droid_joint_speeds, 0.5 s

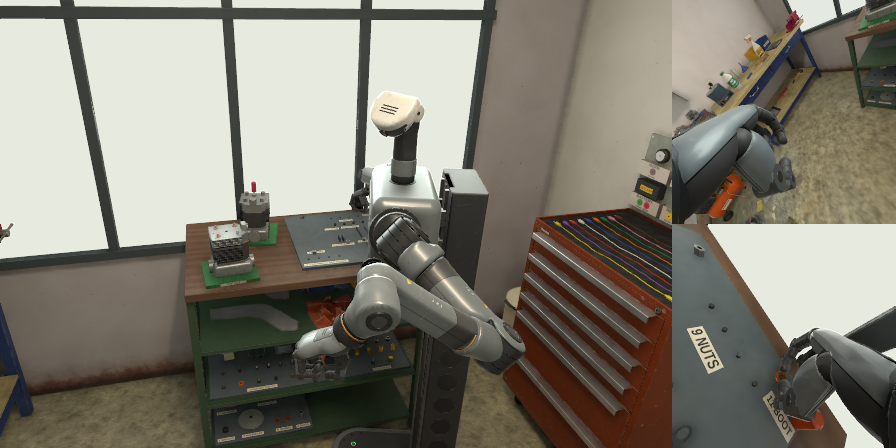R joints -21 61 36 43 77 -46 -26, 161 -881 15, -2 0 -100, 70 -71 -1, 3, tips 17 31 108, 25 58 109, 6 44 67, -13 40 59. L joints -48 37 77 138 98 -92 -20, 221 510 285, 0 0 -100, -98 19 0, 10, tips 18 -28 107, 26 -65 109, 6 -44 75, -13 -40 67. Torso joints 727. Camera 156 1247 957, 5 -90 -43, -100 -6 2

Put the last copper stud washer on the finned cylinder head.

[-0.57, -0.19, 0.13, 1.16, -0.28, -0.09, 0.69, 1.00, 0.000, 0.003, -0.002, 0.000, 0.000, 0.000, 0.000, 0.000, -0.005, 0.000, 0.002, -0.001, 0.00, 0.00, 0.00, 0.00, 0.00, 0.00, 0.01, 0.89, 0.000, 0.000, 0.000, 0.000, 0.000, 0.000, 0.000, 0.000, 0.000, 0.000, 0.000, 0.000, 0.000]
